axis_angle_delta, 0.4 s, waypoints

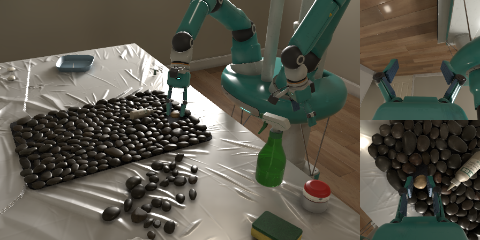R 604 179 783, 30 38 -87, 79 -62 0, 33. L 227 391 772, -33 9 -94, -26 -97 0, 96. Camera 1142 1196 1404, -42 -76 -49, -88 47 2

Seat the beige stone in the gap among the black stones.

right position: 0.0 0.0 -1.0; rotation: 0.25 0.97 -0.03 0.5; gripper: 3.9
left position: 0.0 0.0 0.0
